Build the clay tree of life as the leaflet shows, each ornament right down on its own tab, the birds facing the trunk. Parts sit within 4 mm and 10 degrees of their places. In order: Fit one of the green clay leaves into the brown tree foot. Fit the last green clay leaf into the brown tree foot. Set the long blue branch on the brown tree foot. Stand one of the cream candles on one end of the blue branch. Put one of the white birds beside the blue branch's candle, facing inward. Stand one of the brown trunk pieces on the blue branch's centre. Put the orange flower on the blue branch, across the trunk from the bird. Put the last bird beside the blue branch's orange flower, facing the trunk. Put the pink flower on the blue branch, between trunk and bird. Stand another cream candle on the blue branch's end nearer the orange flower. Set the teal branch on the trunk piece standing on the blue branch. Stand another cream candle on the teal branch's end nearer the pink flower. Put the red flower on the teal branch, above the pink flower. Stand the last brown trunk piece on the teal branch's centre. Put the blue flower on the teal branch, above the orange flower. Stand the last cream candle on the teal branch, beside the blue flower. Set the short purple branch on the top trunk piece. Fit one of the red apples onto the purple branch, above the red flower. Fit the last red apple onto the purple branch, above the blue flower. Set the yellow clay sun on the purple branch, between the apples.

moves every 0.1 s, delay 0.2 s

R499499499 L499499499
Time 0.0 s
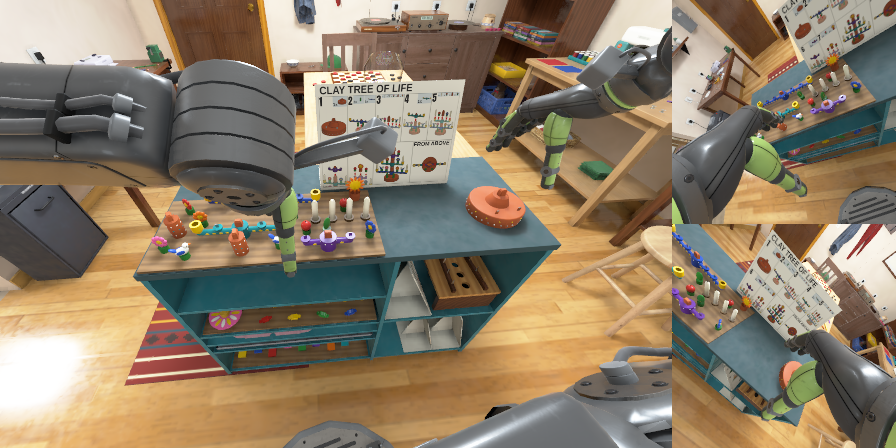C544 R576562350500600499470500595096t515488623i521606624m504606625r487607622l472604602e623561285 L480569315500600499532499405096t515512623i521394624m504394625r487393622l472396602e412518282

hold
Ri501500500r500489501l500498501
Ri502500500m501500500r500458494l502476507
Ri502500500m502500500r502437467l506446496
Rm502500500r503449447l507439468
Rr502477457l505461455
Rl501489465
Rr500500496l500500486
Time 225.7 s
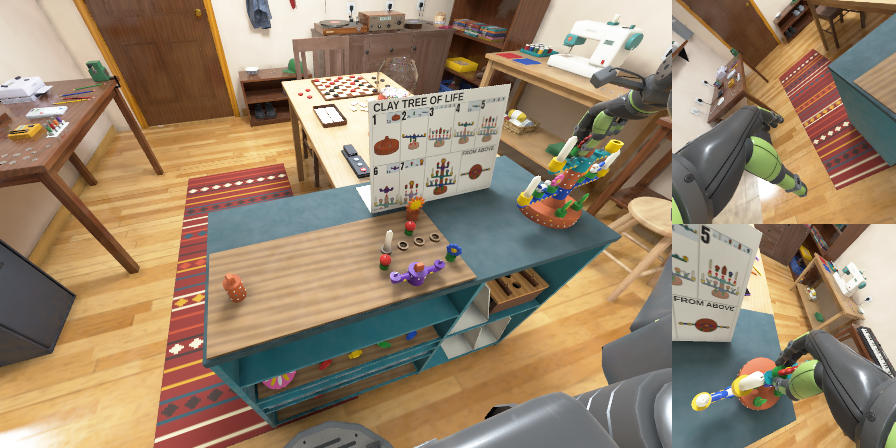C544 R643581396499600500531500595015t514531625i523560625m506562626r490543556l478542551e612550304 L378569286500600500531500405096t515512623i521394624m504394625r487393622l472396602e371553195

hold
R498499499499500498500
R496499498498500497500
R495499498498501496500
R495499498498501496500t502517495
R496499498498500497500
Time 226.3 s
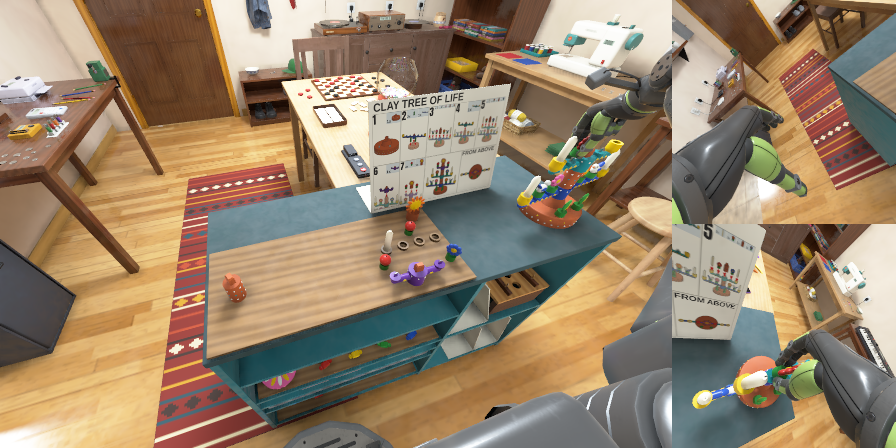C544 R642581396502600499532501595015t514531625i523560625m506562626r490543556l478542551e612551304 L378569286500600500531500405096t515512623i521394624m504394625r487393622l472396602e371553195

hold
hold
R499499499
R499501499
R500503499
R500503500
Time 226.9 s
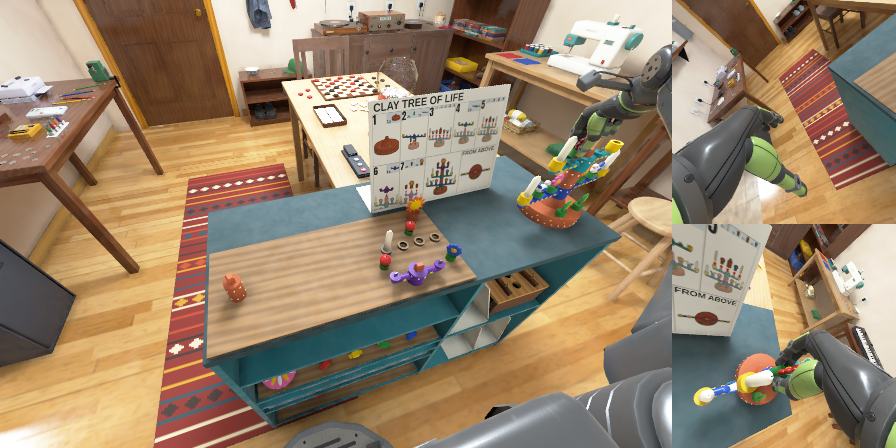C544 R641581395506600497532501595015t515531625i523561625m506562626r490543556l478542551e613551303 L378569286500600500531500405096t515512623i521394624m504394625r487393622l472396602e371553195

R500502500
hold
hold
R499499499
hold
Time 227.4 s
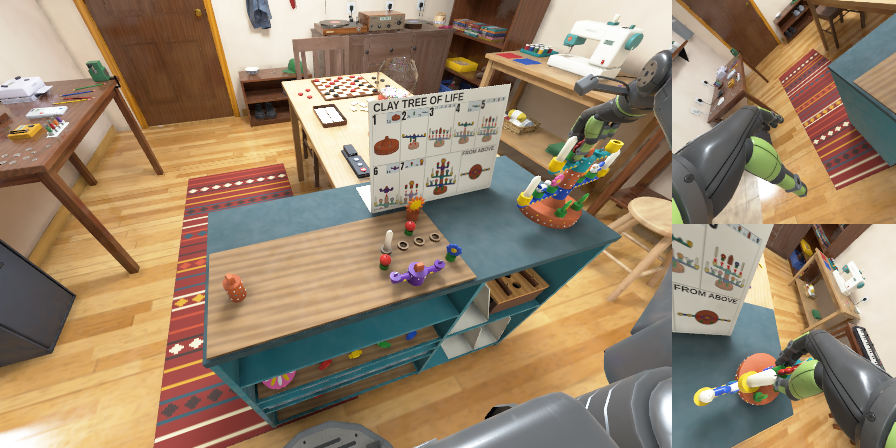C544 R641583395506600496532501595015t515531625i523561625m506562626r490543556l478542551e613552303 L378569286500600500531500405096t515512623i521394624m504394625r487393622l472396602e371553195

hold
hold
R500500499
R500501499
R500502499
R499502499500499500500
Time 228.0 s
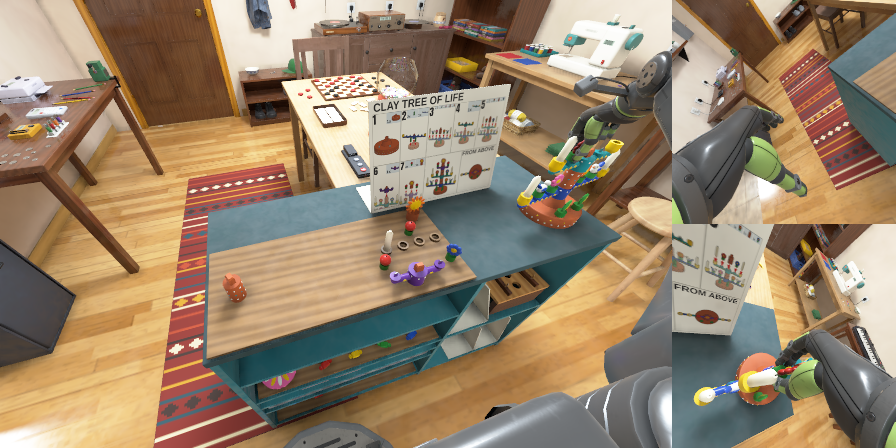C544 R641584395506600497532501595015t515531625i523561625m506562626r490543556l478542551e613552303 L378569286500600500531500405096t515512623i521394624m504394625r487393622l472396602e371553195

R499501499
hold
R500499499
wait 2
Rt500511497i499496499m500494498
Rt500502500i500499500m500499500
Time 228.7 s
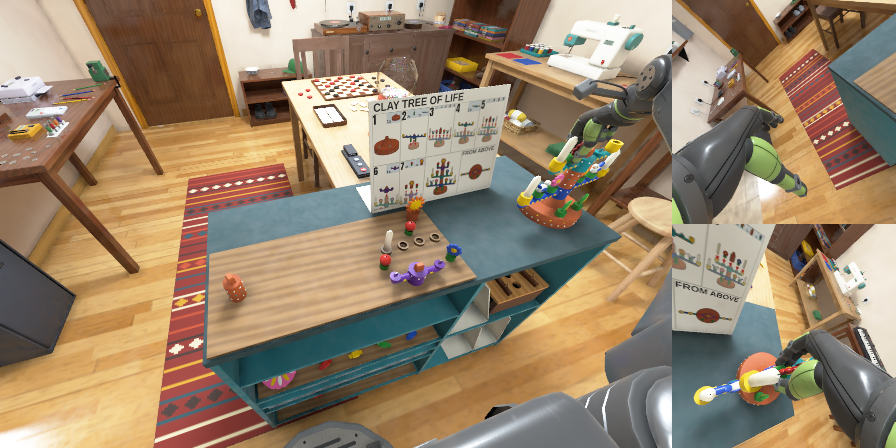C544 R641585395506600497531501595015t515531625i523561625m506562626r490543556l478542551e613552302 L378569286500600500531500405096t515512623i521394624m504394625r487393622l472396602e371553195

Rt500498500i500502500m500502500
Rt500496500i500504500m500504500
Rt500493499i500508500m500509499r500499501l500499501
Rt500493499i500509500r500499502l500498504
Rt500496499i500504500m500504499r500498506l500499503
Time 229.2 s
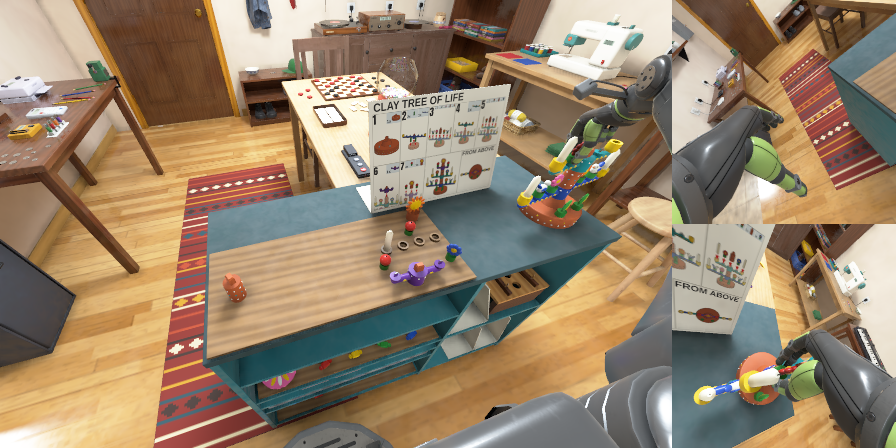C544 R641585395506600496531502595021t515528625i523564625m506565626r490543556l478542551e613552302 L378569286500600500531500405096t515512623i521394624m504394625r487393622l472396602e371553195

Rt500499500r500499504l501499505
Rm500499500r500499506
Rr500499505l501499504
hold
Rl500500502
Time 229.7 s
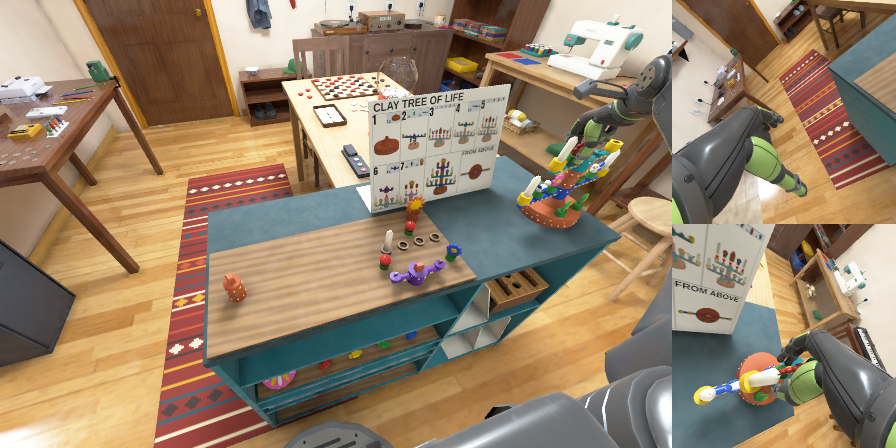C544 R641585395506600497531501595032t515523624i523569625m506570625r490541563l479539557e613552302 L378569286500600500531500405096t515512623i521394624m504394625r487393622l472396602e371553195

Rr500500501
R499492499t500490500i500510500m500510500
R499474499i500511500
R497455499
R491444498
R479447496500499500500
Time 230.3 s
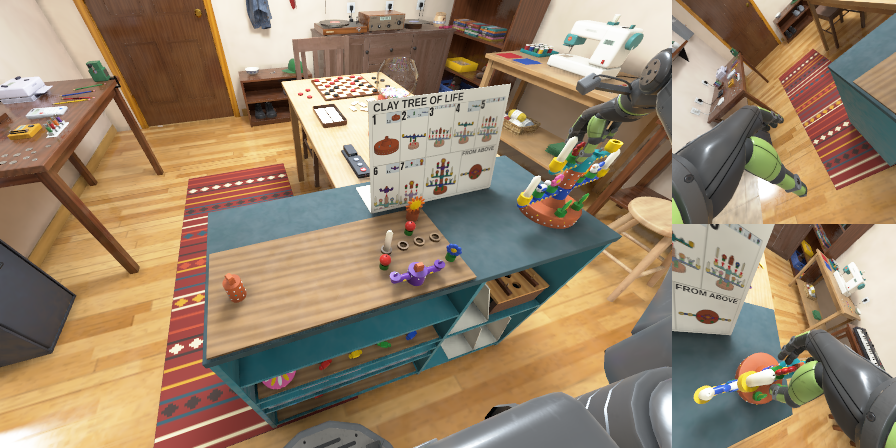C544 R641580395506600497531501595046t515516624i523577625m506577626r490540566l478539560e612551303 L378569286500600500531500405096t515512623i521394624m504394625r487393622l472396602e371553195

R460466493500497500500
R445486490500496500500
R439501489500495500500
R437510489500495501500e510509488
R436515489499495501500e507504491
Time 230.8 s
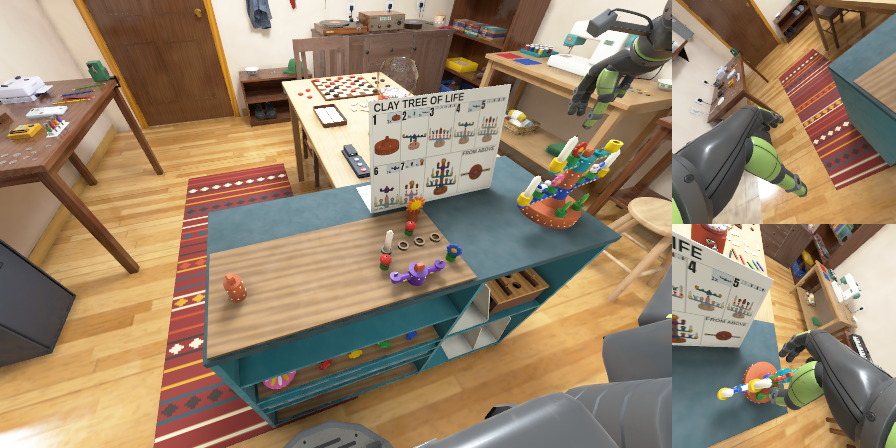C544 R626560393506600498528501596052t515513624i523580625m506580625r490540566l478539560e612546304 L378569286500600500531500405096t515512623i521394624m504394625r487393622l472396602e371553195

R436515488499495501500e503505496
R437515488500495501500e500506501
R438516487500495501500e498505503
R437516486500495502500
R437517486499495502500
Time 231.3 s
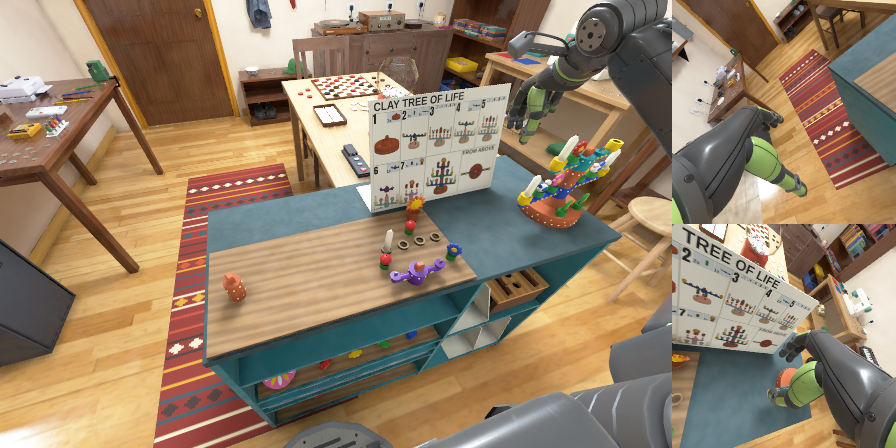C544 R589567385506600499518500598052t515513624i523580625m506580625r490540566l478539560e614550301 L378569286500600500531500405096t515512623i521394624m504394625r487393622l472396602e371553195

R438515486499494501500
R438515484500494501500
R440515483500495501500
R440515482500495501500e478501521
R440515482500495501500e476499522
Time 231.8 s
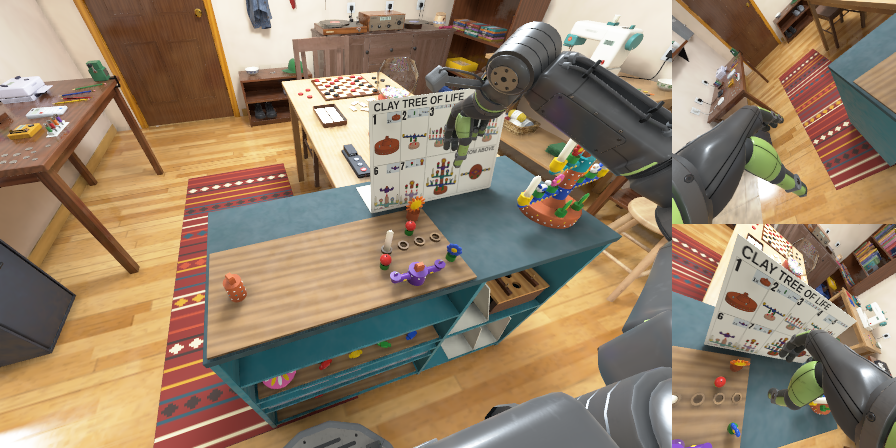C544 R555576377504600499508500600052t515513624i523580625m506580625r490540566l478539560e607553309 L378569286500600500531500405096t515512623i521394624m504394625r487393622l472396602e371553195

R441514480500495501500
R441514479500495501500
R442515478500495501500
R442516476500495501500
R442515475500495500500
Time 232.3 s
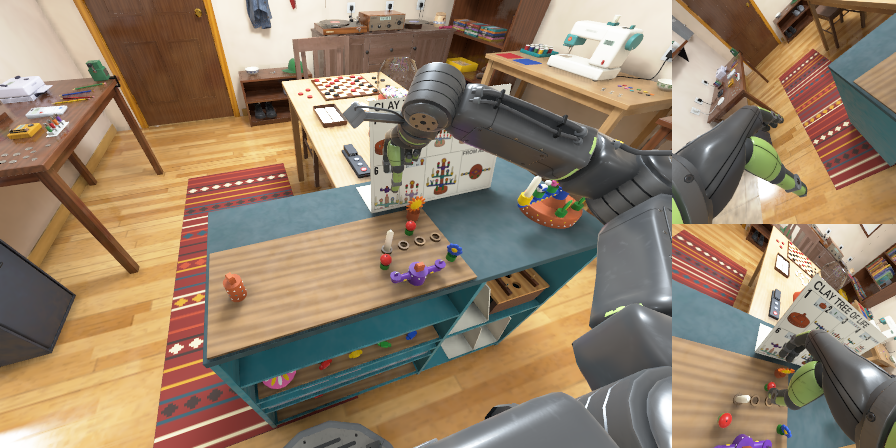C544 R522584366503600500499500600052t515513624i523580625m506580625r490540566l478539560e591554322 L378569286500600500531500405096t515512623i521394624m504394625r487393622l472396602e371553195

R443514474500495500500e456504519
R444515472500495501500e452504516
R446514471500495501500e452506512 Le500501500
R447515470500495501500e450507509
R445513470500494501500
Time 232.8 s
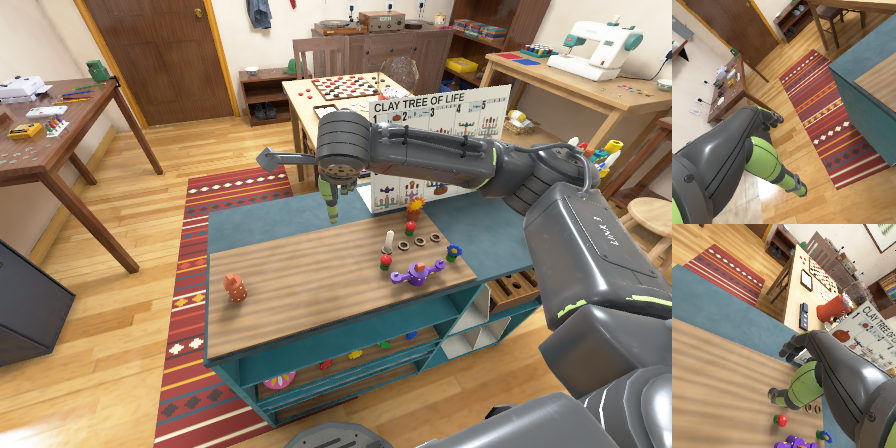C544 R491592351502600500489500599052t515513624i523580625m506580625r490540566l478539560e566557331 L378568286500600500531500405096t515512623i521394624m504394625r487393622l472396602e371552196

R446516469500494501500
R448513471500495501500e447506497
R451514472500496501500e451495495
R457513476501496501500e457493493
R465512480500496501500
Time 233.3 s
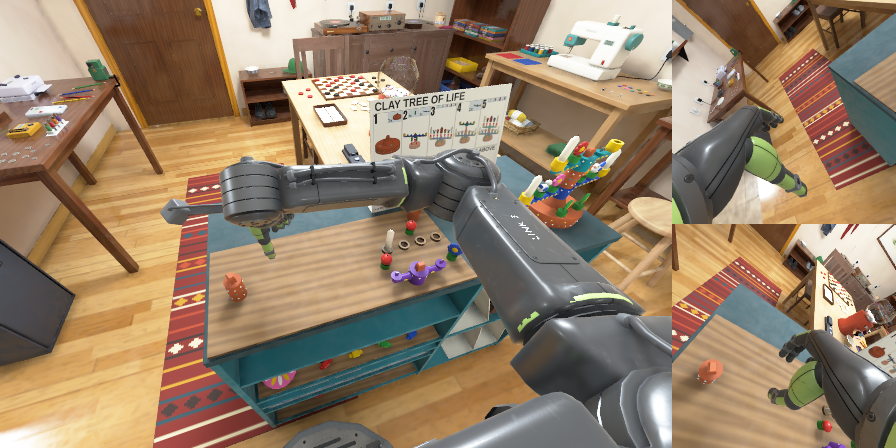C544 R461602335501600500480501598052t515513624i523580625m506580625r490540566l478539560e538560331 L378569286500600500531500405096t515512623i521394624m504394625r487393622l472396602e372553195

R476509486
R485509490500499501500
R493505495
hold
hold
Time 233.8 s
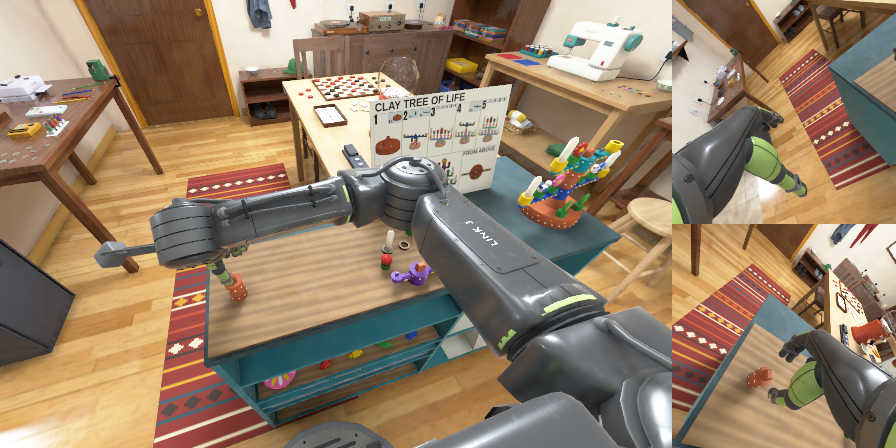C544 R447607327501600500475500597052t515513624i523580625m506580625r490540566l478539560e526561328 L379569286500600500531500405096t515512623i521394624m504394625r487393622l472396602e372553196

hold
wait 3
R503499500
hold
hold
hold
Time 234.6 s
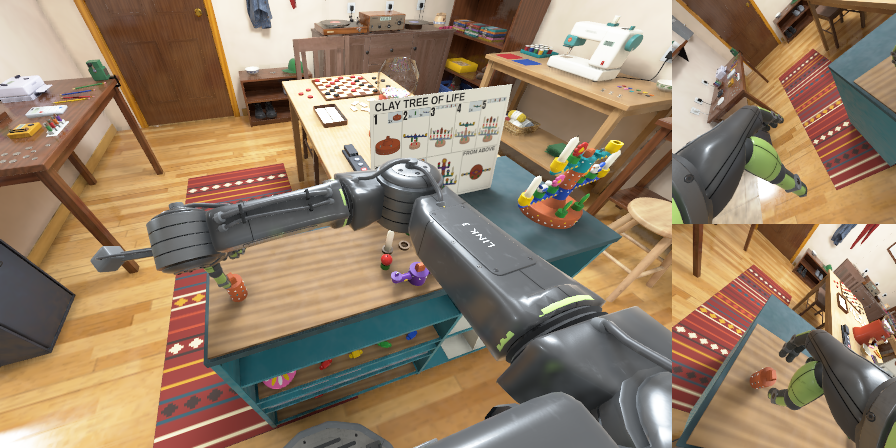C544 R446608327500600500475500597052t515513624i523580625m506580625r490540566l478539560e526561328 L379569286500600500531500405096t515512623i521394624m504394625r487393622l472396602e372553196

R501509499500499500500t500503500i500499500m500499500
R500518499t500507499i500497500m500497499r500500499l500500499
R500522500t500504500i500499500m500498500r499500500l501500500
R500522500t500499500i500499500r500500501
R501518500r500500501e500507499
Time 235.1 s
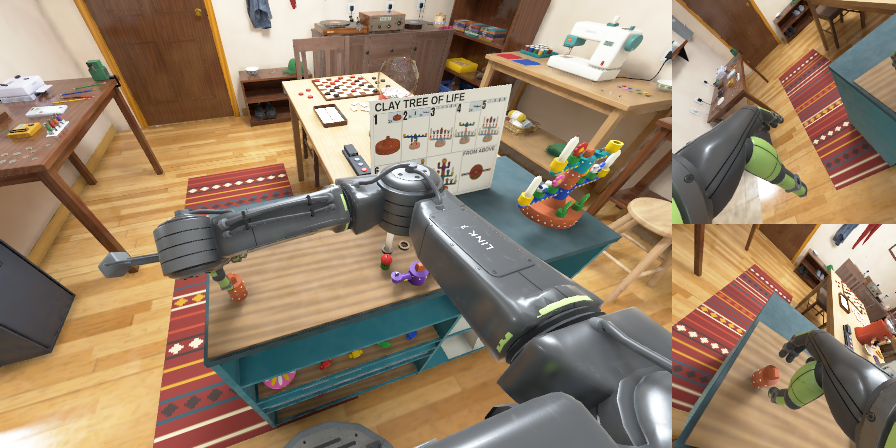C544 R447612327501600500474500597048t515516624i523579625m506579625r490540566l478539559e526564328 L379569286500600500531500405096t515512623i521394624m504394625r487393622l472396602e372553196

R501513499
R502506499
hold
hold
hold
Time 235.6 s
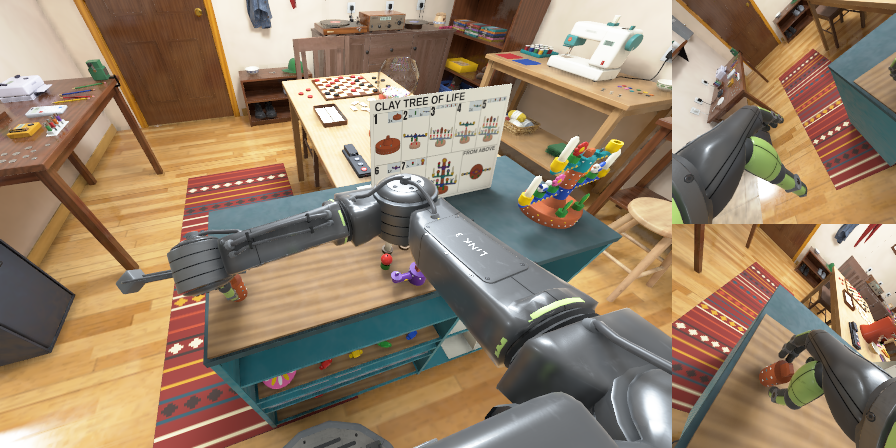C544 R446621327500600500474500597048t515515624i523579625m506578625r490540566l479539560e526567327 L379569286500600500531500405096t515512623i521394624m504394625r487393622l472396602e372553196

hold
Rt500505500i500495500m500495500
hold
Rm500495500
Rt500504500i500496500m500495500
Rt500504500i500496500m500495500
Ri500496500m500495500
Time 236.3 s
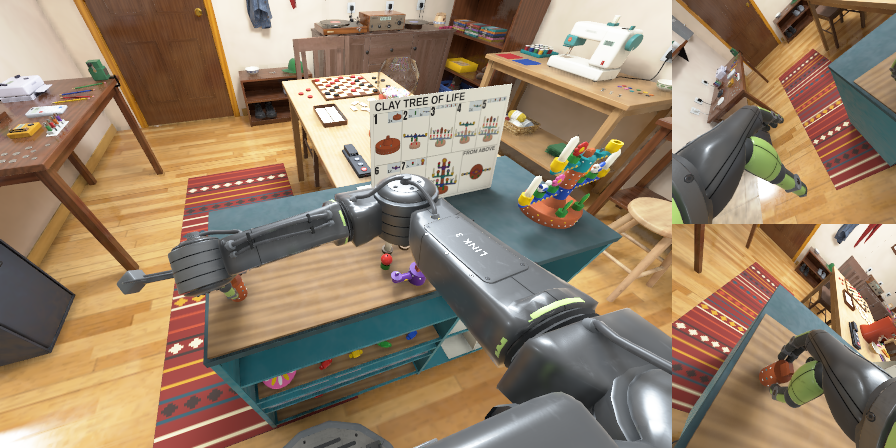C544 R446621327500600500474500597038t515520624i523574625m506573625r490540566l479539560e526567328 L379569286500600500531500405096t515512623i521394624m504394625r487393622l472396602e372553196

Rt500504500i500496500m500495500
Rt500499500i500496500m500499500
Ri500499500
Rt501508498i500498499m500496498r500500499l500500499
Rt501517496i499495498m500492497r500500497l500500497
Rt501515497i499494499
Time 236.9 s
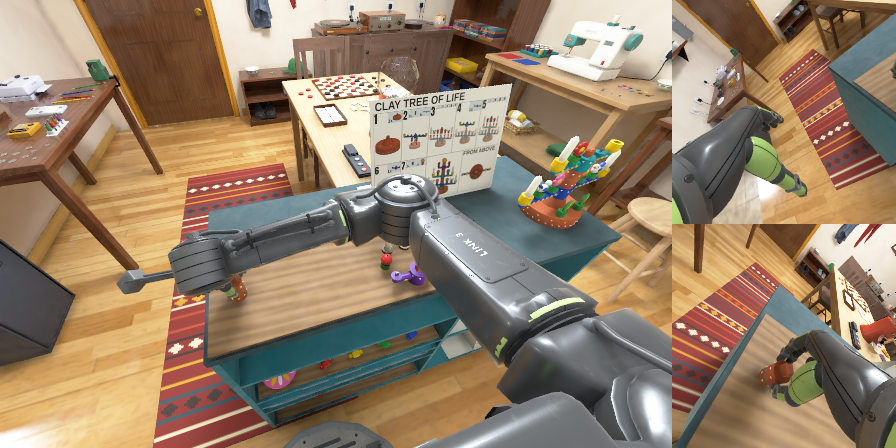C544 R446621327500600500474500597032t515521624i524569625m506568626r490540566l479539560e526567327 L379569286500600500531500405096t515512623i521394624m504394625r487393622l472396602e372553196

Rr500500497l501500497
Ri499493499r500500497l501501498
Rm500492497l501501498
Rt500514497r500500497l500500498
Rl500500498
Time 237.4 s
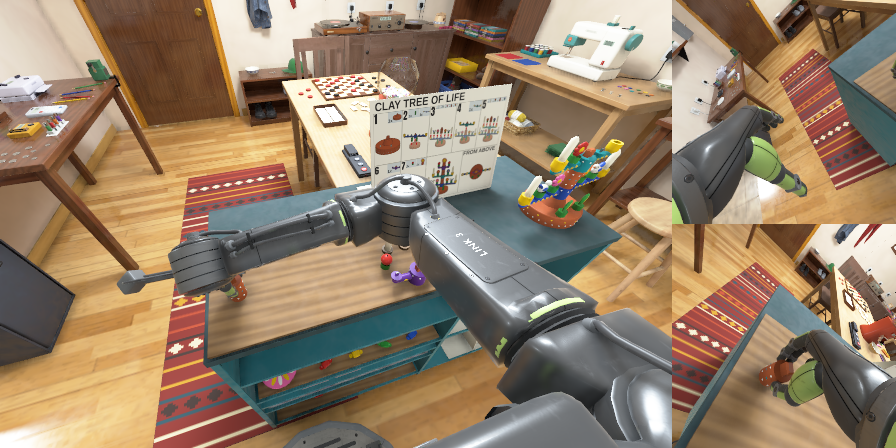C544 R446621327500600500474500597029t515524624i523568625m506567625r490540561l479540555e526567328 L379569286500600500531500405096t515512623i521394624m504394625r487393622l472396602e372553196

R501491500t500515496r500501497l500500498
R501477499i500493498r500501497l500501498
R501465499t501516496
R501460499i499492498m499491497r500501498l500501499
R501461499t501518496i499492498m499490497l500501499e497479501
R501466499i499491498r499501499e498478501
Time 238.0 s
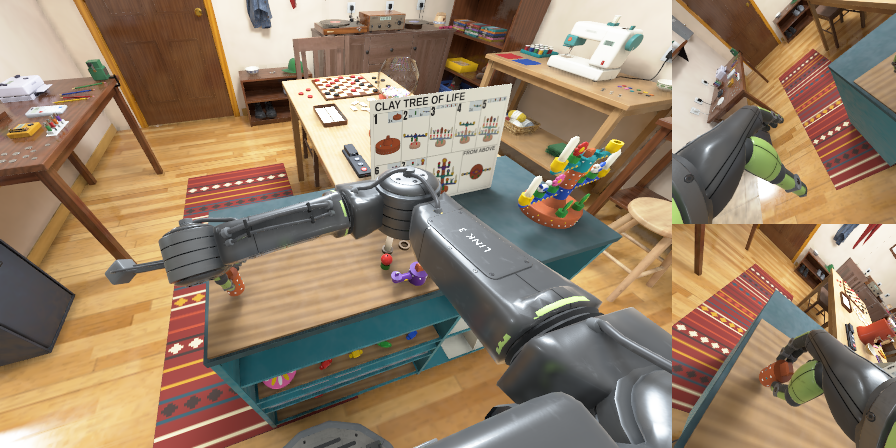C544 R446612327500600500474500597029t515524624i524568625m506567625r490541557l479541552e526564328 L379569286500600500531500405096t515512623i521394624m504394625r487393622l472396602e372553196

R501476499r499501499e498486500
R501488499t501519495r499502499e499494500
hold
hold
hold
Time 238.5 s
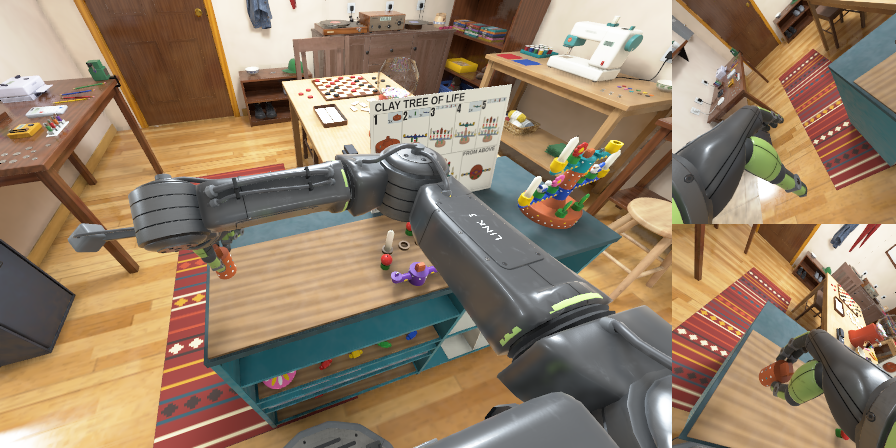C544 R446598327500600500474500597028t515524624i524568625m506566625r490543556l478542551e525555329 L379569286500600500531500405096t515512623i521394624m504394625r487393622l472396602e372553196

B500498500
B498492500
B496483500
B495474500
R505498499500500501500 B494465501
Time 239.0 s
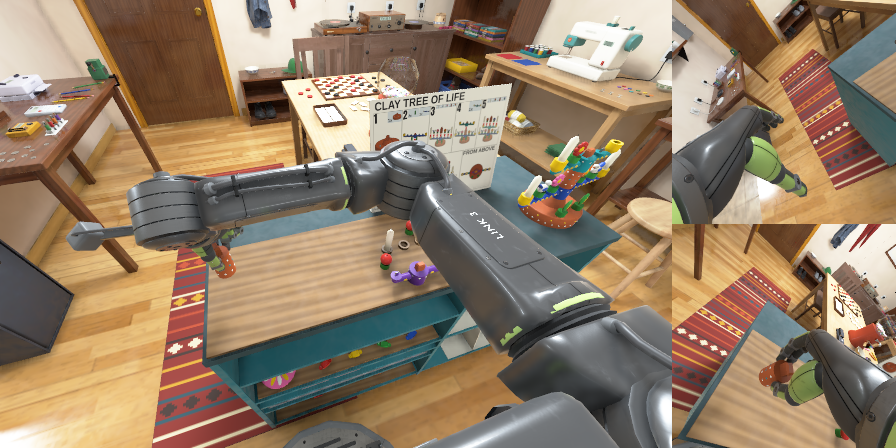C544 R447598327501600500474500597028t515524624i524568625m506566625r490543556l478542551e527555329 L379569286500600500531500405096t515512623i521394624m504394625r487393622l472396602e373553196

B492458501
R502499500 B490451501
B489445500
B488440501
B487437501
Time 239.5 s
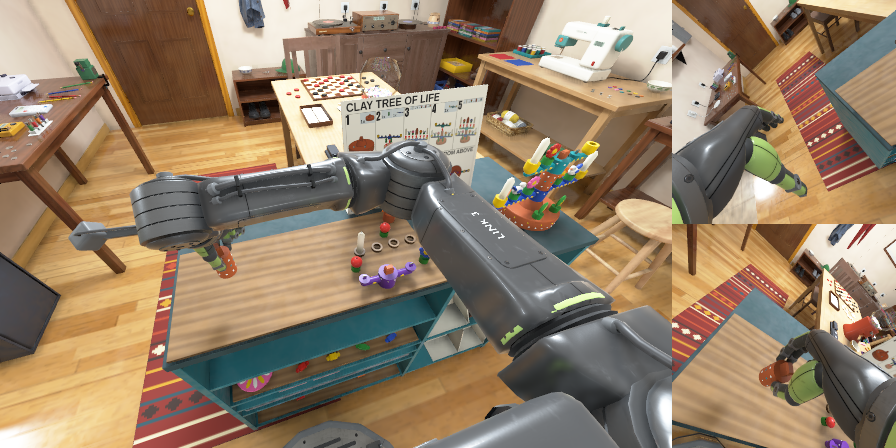C544 R447598327500600500474500597028t515524624i524568625m506566625r490543556l478542551e530555329 L379568286500600500531500405096t515512623i521394624m504394625r487393622l472396602e376553197

B487434501
B487432500
B487432501
B487433501
B487434501
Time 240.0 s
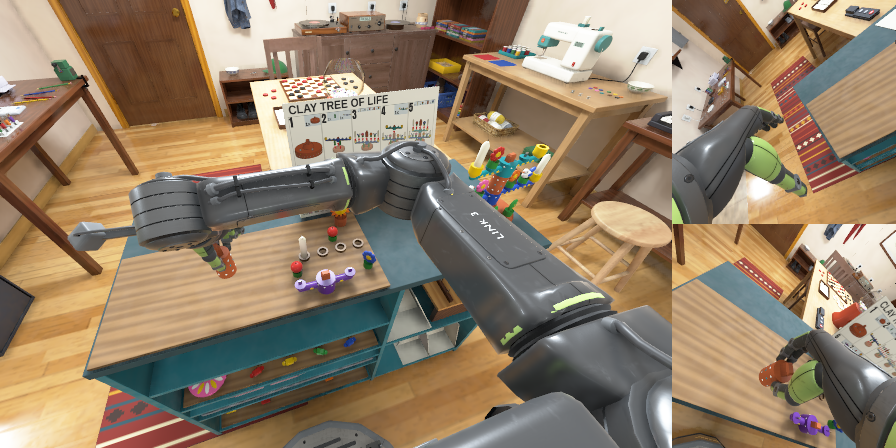C544 R447598327500600500474500597028t515524624i524568625m506566625r490543556l478542551e526555329 L379568286500600500531500405096t515512623i521394624m504394625r487393622l472396602e372553196

B487438501
B489443501
B490449500
B491455500
B492462500
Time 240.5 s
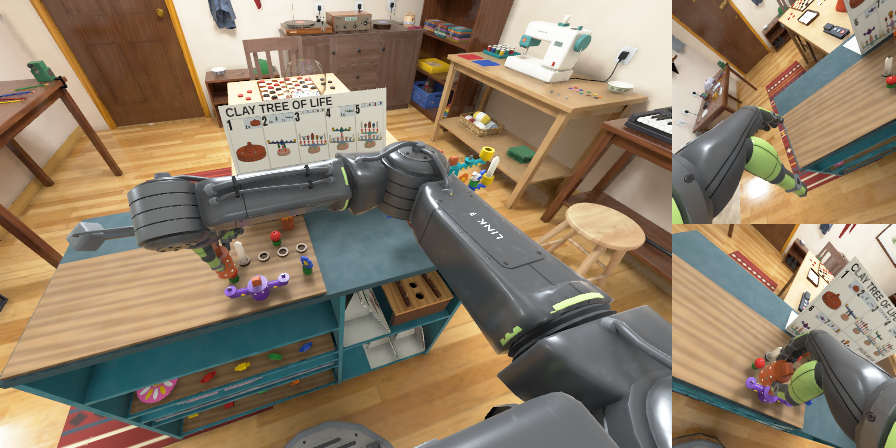C544 R446598327500600500474500597028t515524624i524568625m506566625r490543556l478542551e527555329 L378568286500600500531500405096t515512623i521394624m504394625r487393622l472396602e373553196

B494469501
B496478501
B498488500
hold
R498499499
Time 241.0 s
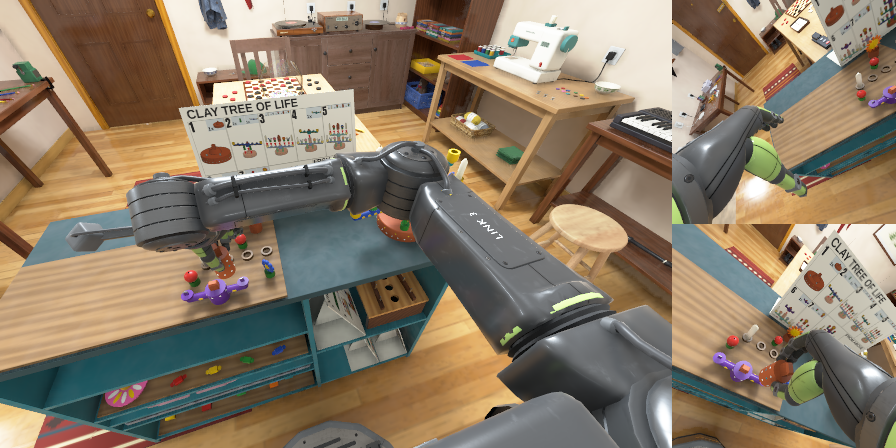C544 R446598327500600500474500597028t515524624i524568625m506566625r490543556l478542551e524555328 L378568286500600500531500405096t515512623i521394624m504394625r487393622l472396602e370553196

hold
hold
hold
hold
hold
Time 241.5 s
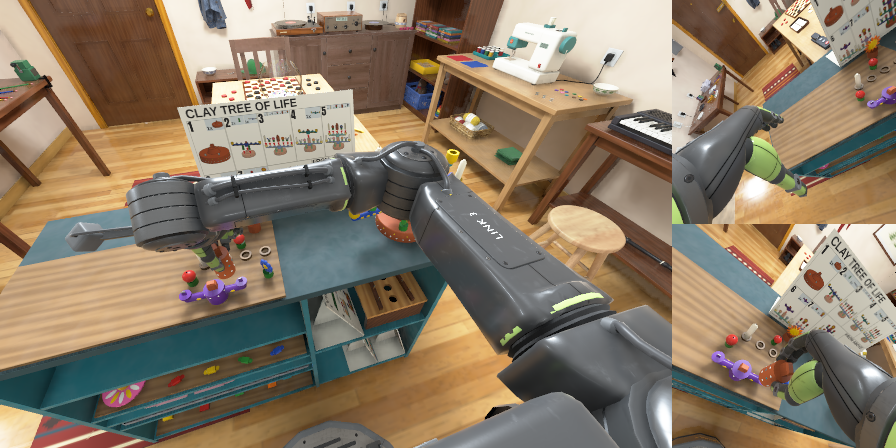C544 R446598327500600500474500597028t515524624i524568625m506566625r490543556l478542551e526555329 L379569286500600500531500405096t515512623i521394624m504394625r487393622l472396602e372553196

hold
R515490507500495500500 L501499499
R530481516500490500500
R542474524500486500500
R547471526500484500500
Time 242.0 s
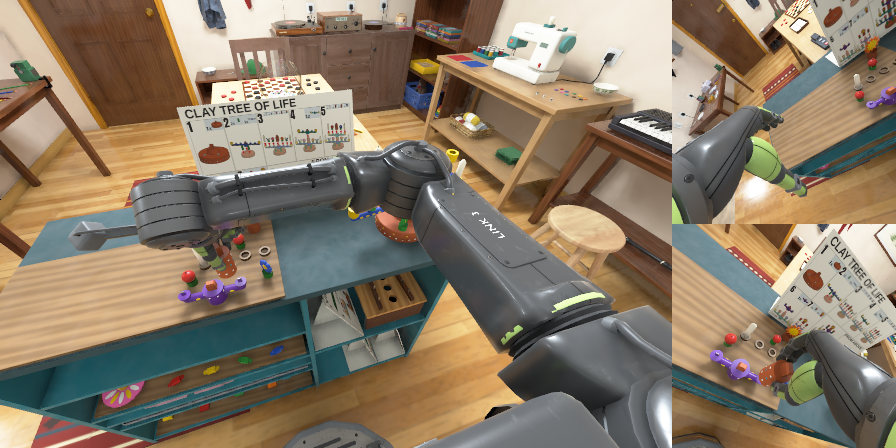C544 R451595329500600500469500595028t515524624i524568625m506566625r490543556l478542551e534554331 L379569286500600500531500405096t515512623i521394624m504394625r487393622l472396602e372553196

R548469527500483500500e562488502
R548469526499483500500e561491497
R548469526499483500500e558492492
R548470527500483500500
R548470527500483500500
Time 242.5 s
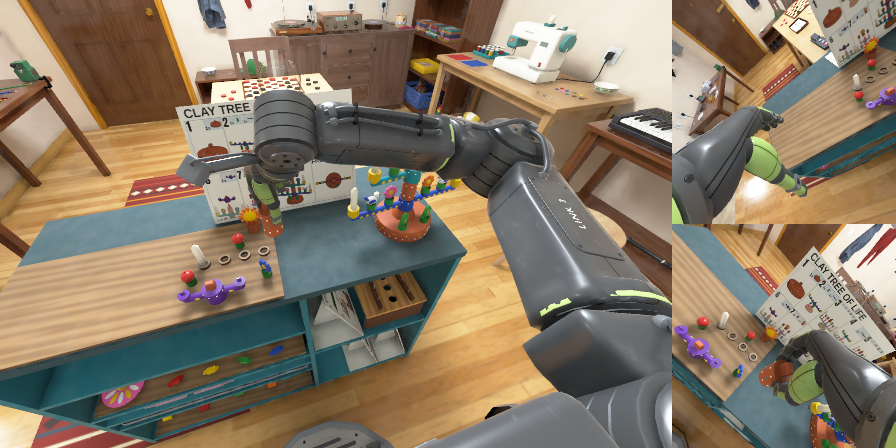C544 R472581342500600500445500584028t515524624i524568625m506566625r490543556l478542551e560549332 L379568286500600500531500405096t515512623i521394624m504394625r487393622l472396602e371553196

R548469527500482500500
R549469527500482500500
R549470526500483500500
R548470526500483499500
R548470527500482499500
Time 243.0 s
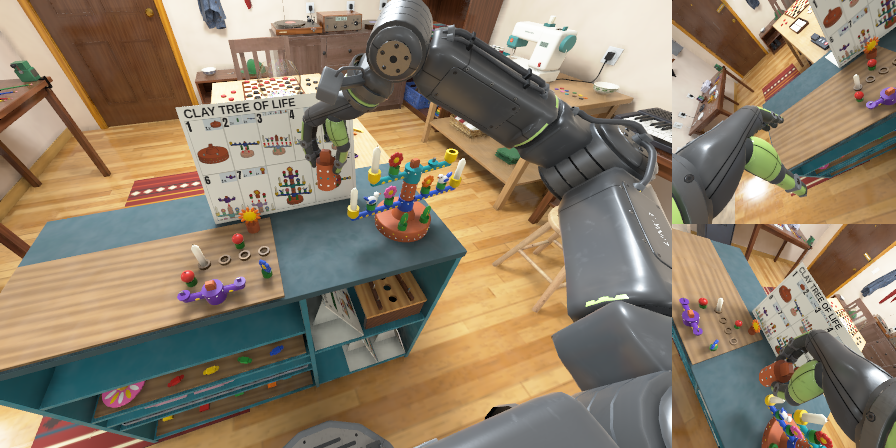C544 R497565357500600500421500562028t515524624i524568625m506566625r490543556l478542551e584548326 L378568286500600500531500405096t515512623i521394624m504394625r487393622l472396602e371553196

R547470527500482500500
R548470527501483500500
R548473526501483499500e492482501
R549477527501483499500e486477503
R548492526500485500500
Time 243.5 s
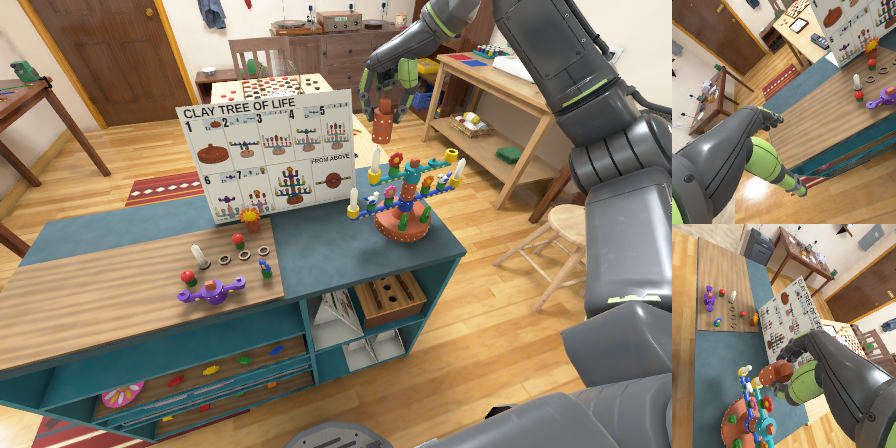C544 R523550373500600500406500534028t515524624i524568625m506566625r490543556l478542551e588544323 L378568286500600500531500405096t515512623i521394624m504394625r487393622l472396602e371553196

R542510523500488500500
R526529515
R510540506
R503540500
R501531499i498491497m501491496
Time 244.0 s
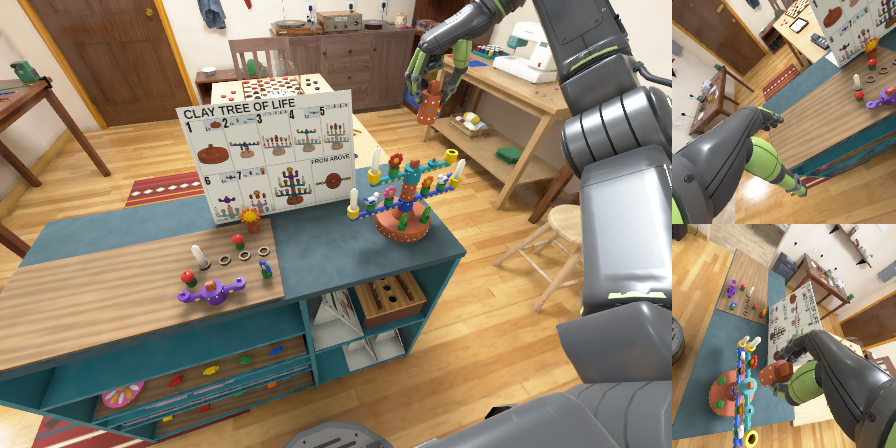C544 R545553386499600500401500511028t515524624i524568625m506566625r490543556l478542551e585542324 L378568286500600500531500405096t515512623i521394624m504394625r487393622l472396602e371553195

R500521499
R500514499
R500508499
R500505499
R500502499
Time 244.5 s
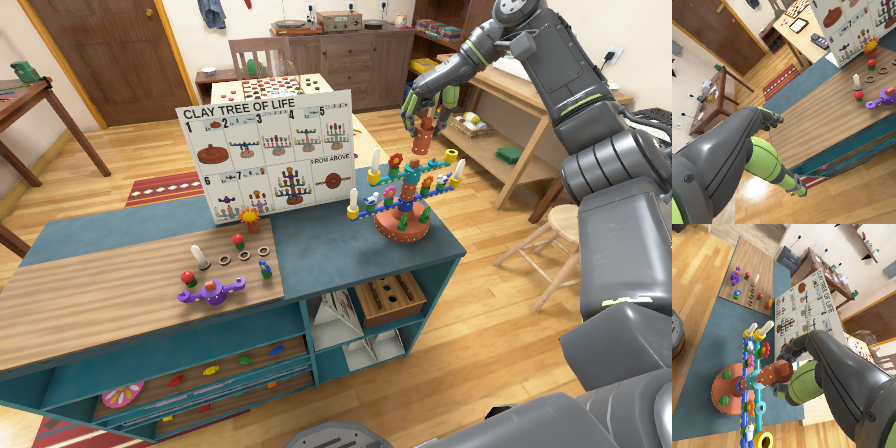C544 R545566386500600500401500511028t515524624i523568625m507566625r490543556l478542551e589549323 L378568286500600500531500405096t515512623i521394624m504394625r487393622l472396602e371553195

R501501499
R501501499
R500501499e502497499
hold
R501499499
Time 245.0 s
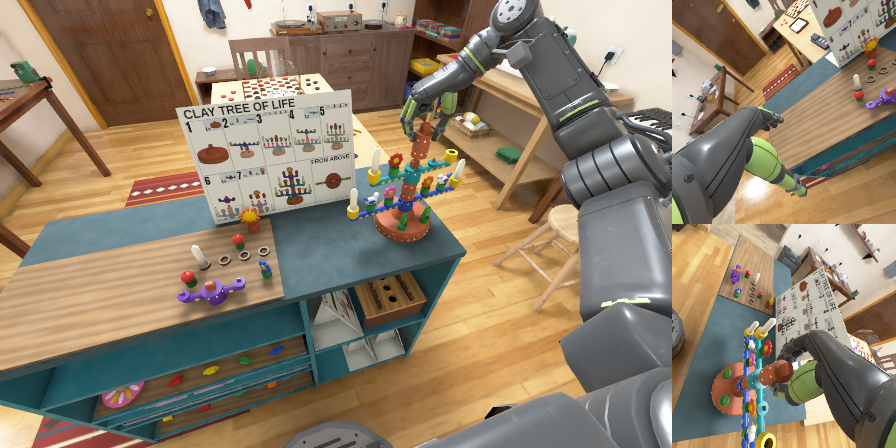C544 R545568386500600500401500511028t515524624i523568625m507566625r490543556l478542551e589551323 L378568286500600500531500405096t515512623i521394624m504394625r487393622l472396602e371553195

R501499499500499500500
hold
hold
hold
hold
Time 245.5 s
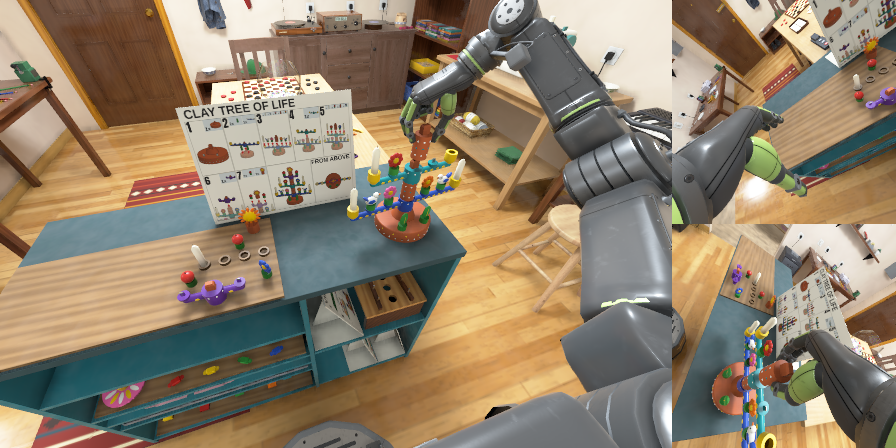C544 R545569386500600500401500510028t515524624i523568625m507566625r490543556l478542551e590550323 L378568286500600500531500405096t515512623i521394624m504394625r487393622l472396602e371553195

hold
R500499498
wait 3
R500499499
R499500500
R498501501
R498501501t502519495m499491497
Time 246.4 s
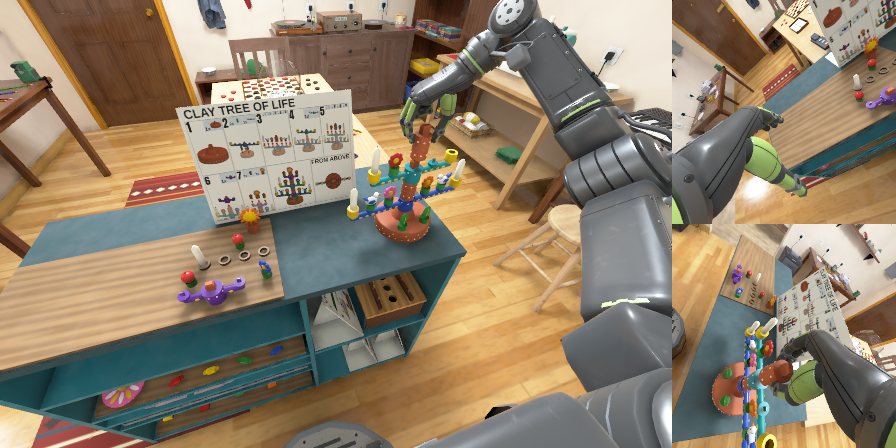C544 R545569386500600500401500510028t515524624i523568625m507566625r490543556l478542551e590550323 L378568286500600500531500405096t515512623i521394624m504394625r487393622l472396602e371553195

R499501500501500499500
R500501499
R501501498
hold
R501501499
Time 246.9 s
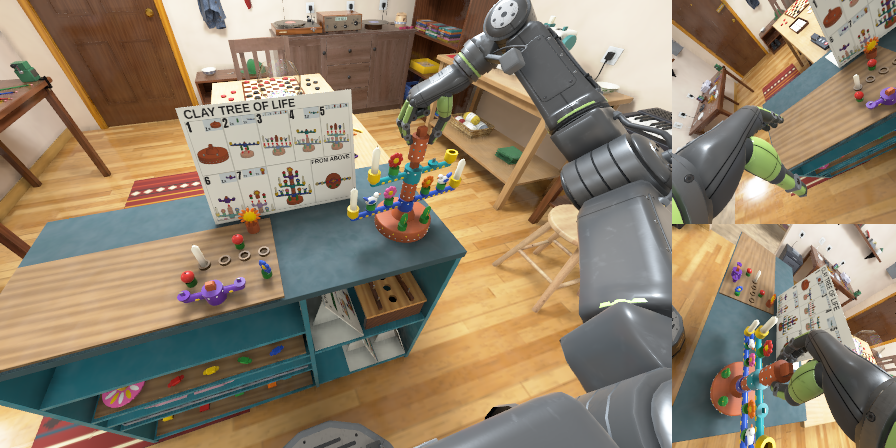C544 R544570386501600501401501510028t515524624i523568625m506566625r490543556l478542551e589550323 L378568286500600500531500405096t515512623i521394624m504394625r487393622l472396602e371553195

R500503500
R500504500
R500503499
R501503498
R501504498
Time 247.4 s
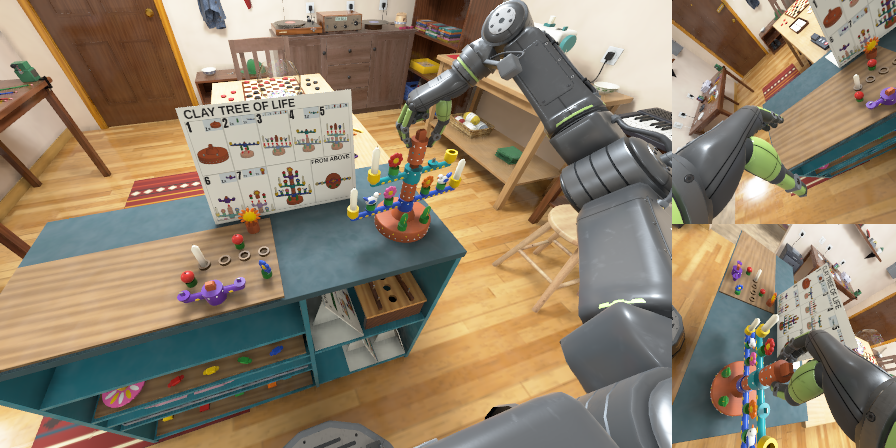C544 R544573387501600500401501510028t515524624i523568625m506566625r490543556l478542551e590552323 L378568286500600500531500405096t515512623i521394624m504394625r487393622l472396602e371553195

R500504499
R500504499
R500504499
R501503499
R501502499
